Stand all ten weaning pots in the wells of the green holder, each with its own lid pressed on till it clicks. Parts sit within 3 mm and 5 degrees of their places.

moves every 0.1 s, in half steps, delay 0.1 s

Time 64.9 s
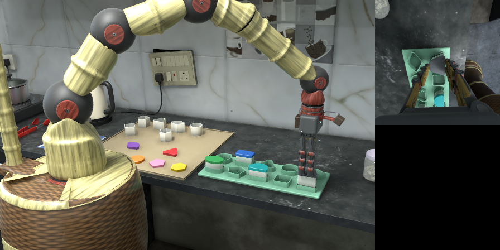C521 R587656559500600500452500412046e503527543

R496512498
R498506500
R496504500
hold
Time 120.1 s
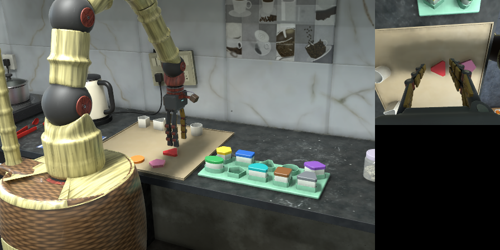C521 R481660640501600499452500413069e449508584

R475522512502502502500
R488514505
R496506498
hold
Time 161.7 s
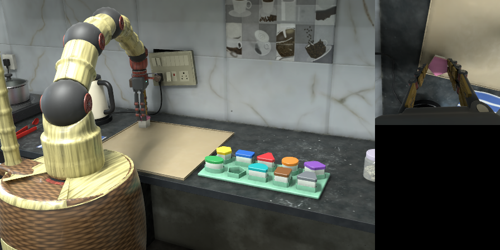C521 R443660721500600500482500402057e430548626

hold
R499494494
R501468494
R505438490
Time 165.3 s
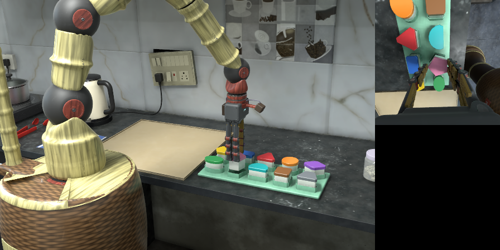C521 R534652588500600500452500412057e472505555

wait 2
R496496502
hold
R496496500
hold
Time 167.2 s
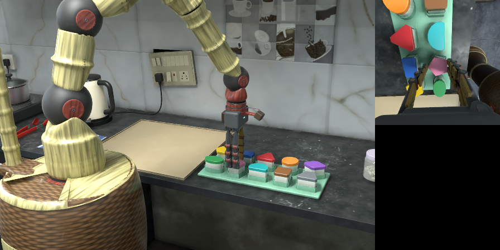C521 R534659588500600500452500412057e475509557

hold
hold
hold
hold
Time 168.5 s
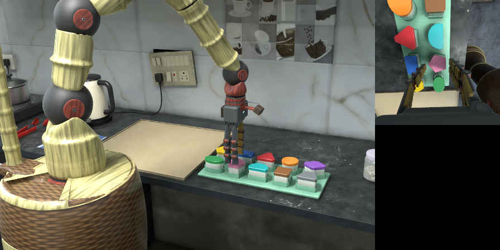C521 R533650588500600500452501412067e470503554

R460402477
R449412472
R447430473
R460454479
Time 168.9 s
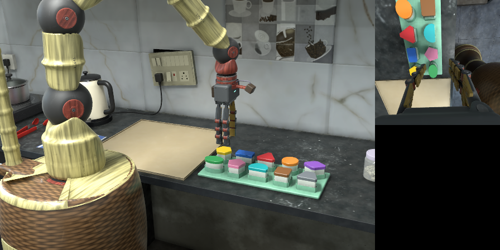C521 R524632583501600501452501412067e455492546

R475474486
R487490493
hold
hold
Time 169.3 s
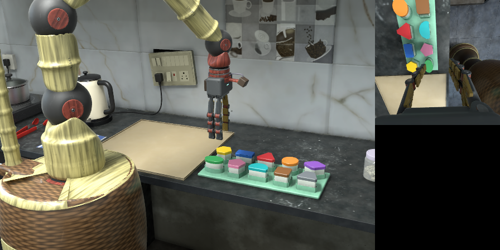C521 R521629581500600500452501412067e452490544

hold
hold
hold
hold
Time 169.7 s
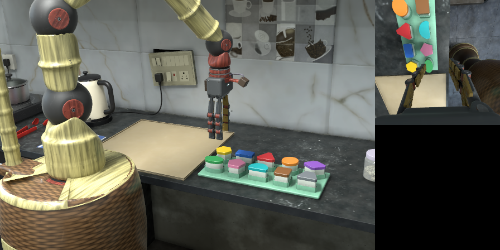C521 R521629581500600500452500412067e452490544

hold
hold
hold
hold
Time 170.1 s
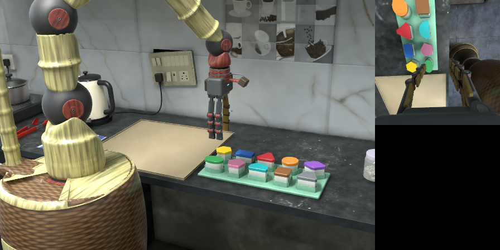C521 R521629581500600500452500412067e452490544

done
